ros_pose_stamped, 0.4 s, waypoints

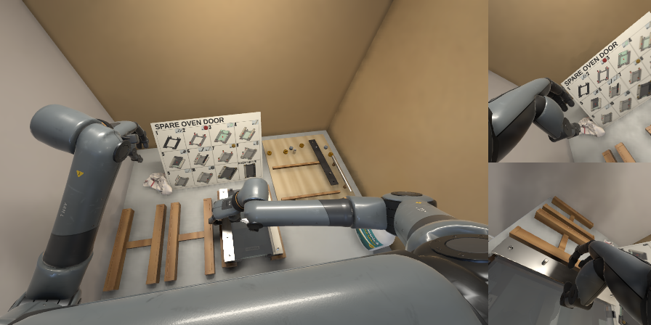R 343 26 36, -4 -2 -100, 17 99 -2, 16, tips 17 24 108, 26 66 109, 6 45 63, -14 42 57. L 499 242 294, 0 0 -100, -100 1 0, 35, tips 17 -21 123, 26 -72 125, 6 -73 125, -13 -40 66. Base. Camera 122 -10 720, 57 -8 -82, -14 -99 0
right_pose: {position: {x: 0.3425, y: 0.0258, z: 0.0363}, orientation: {x: -0.084, y: -0.996, z: 0.011, w: 0.018}}
right_gripper: {position: 0.0155}
right_thumb: {thumb_x: 0.0167, thumb_y: 0.0238, thumb_z: 0.1084}
right_index: {index_x: 0.0257, index_y: 0.0664, index_z: 0.1092}
right_middle: {middle_x: 0.0056, middle_y: 0.0453, middle_z: 0.0634}
right_ring: {ring_x: -0.0135, ring_y: 0.0424, ring_z: 0.0569}
left_pose: {position: {x: 0.4990, y: 0.2417, z: 0.2942}, orientation: {x: -0.705, y: 0.709, z: -0.001, w: 0.001}}
left_gripper: {position: 0.0348}
left_thumb: {thumb_x: 0.0167, thumb_y: -0.0211, thumb_z: 0.1233}
left_index: {index_x: 0.0258, index_y: -0.0722, index_z: 0.1248}
left_middle: {middle_x: 0.0056, middle_y: -0.0727, middle_z: 0.1245}
left_ring: {ring_x: -0.0131, ring_y: -0.0401, ring_z: 0.0663}
base: {forward: 0.0000, left: 0.0000, turn_left: 0.000}

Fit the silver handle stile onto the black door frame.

right_pose: {position: {x: 0.3426, y: 0.0258, z: 0.0333}, orientation: {x: -0.083, y: -0.996, z: 0.011, w: 0.018}}
right_gripper: {position: 0.0005}
right_thumb: {thumb_x: 0.0178, thumb_y: 0.0304, thumb_z: 0.1055}
right_index: {index_x: 0.0258, index_y: 0.0590, index_z: 0.1063}
right_middle: {middle_x: 0.0056, middle_y: 0.0454, middle_z: 0.0633}
right_ring: {ring_x: -0.0134, ring_y: 0.0424, ring_z: 0.0568}
left_pose: {position: {x: 0.4988, y: 0.2415, z: 0.2941}, orientation: {x: -0.705, y: 0.709, z: -0.001, w: 0.001}}
left_gripper: {position: 0.0347}
left_thumb: {thumb_x: 0.0166, thumb_y: -0.0212, thumb_z: 0.1233}
left_index: {index_x: 0.0259, index_y: -0.0731, index_z: 0.1242}
left_middle: {middle_x: 0.0056, middle_y: -0.0732, middle_z: 0.1243}
left_ring: {ring_x: -0.0132, ring_y: -0.0400, ring_z: 0.0663}
